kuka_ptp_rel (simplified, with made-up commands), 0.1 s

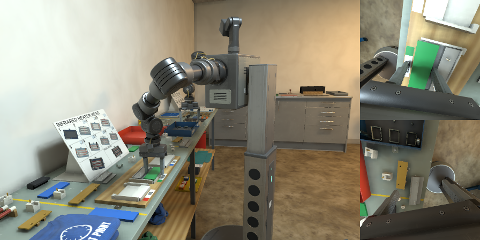R joints 106 8 -118 123 -60 0 69, 397 -90 148, 0 0 -100, -75 -66 0, 110. L joints 84 102 -122 126 -58 -20 39, 187 536 40, -1 -1 -100, 93 36 -1, 60. Torso joints 835. Base. Camera -497 1323 461, 56 -81 -18, -83 -56 -2

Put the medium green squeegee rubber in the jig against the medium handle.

R: PTP_REL {A1 0.03, A2 0.06, A3 0.01, A4 0.17, A5 0.00, A6 -0.09, A7 0.10}
L: PTP_REL {A1 0.00, A2 0.09, A3 0.03, A4 0.15, A5 -0.05, A6 -0.09, A7 0.05}
L: GRIP(61.0)
